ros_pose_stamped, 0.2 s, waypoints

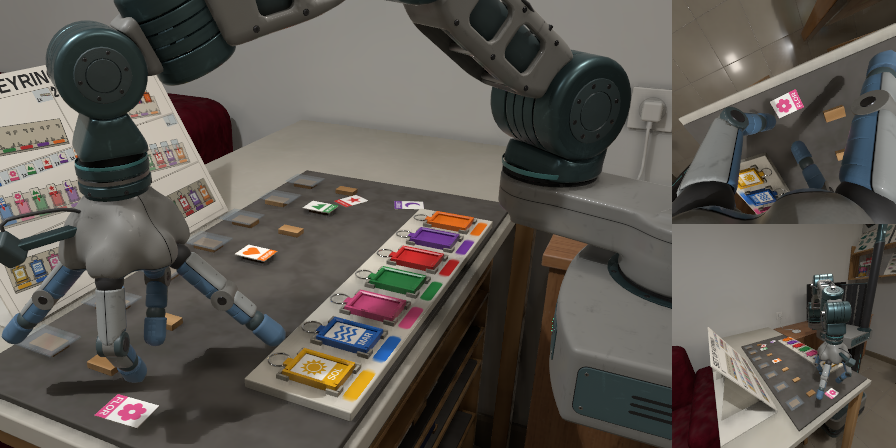R 512 334 915, -3 -2 -100, 38 -92 1, 37, tips 0 -28 158, 124 0 138, 0 28 158, -124 0 138. Camera 106 743 1276, 41 -82 -39, -89 -45 0
pose: {position: {x: 0.5121, y: 0.3339, z: 0.9147}, orientation: {x: 0.981, y: 0.195, z: -0.018, w: 0.006}}
gripper: {position: 0.0368}
thumb: {thumb_x: 0.0000, thumb_y: -0.0280, thumb_z: 0.1577}
index: {index_x: 0.1239, index_y: 0.0000, index_z: 0.1383}
middle: {middle_x: 0.0000, middle_y: 0.0278, middle_z: 0.1575}
ring: {ring_x: -0.1241, ring_y: 0.0000, ring_z: 0.1381}

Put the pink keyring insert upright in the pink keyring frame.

pose: {position: {x: 0.5223, y: 0.3472, z: 0.9020}, orientation: {x: 0.997, y: 0.071, z: -0.003, w: 0.000}}
gripper: {position: 0.0371}
thumb: {thumb_x: 0.0000, thumb_y: -0.0279, thumb_z: 0.1577}
index: {index_x: 0.1237, index_y: 0.0000, index_z: 0.1376}
middle: {middle_x: 0.0000, middle_y: 0.0286, middle_z: 0.1577}
ring: {ring_x: -0.1244, ring_y: 0.0000, ring_z: 0.1379}
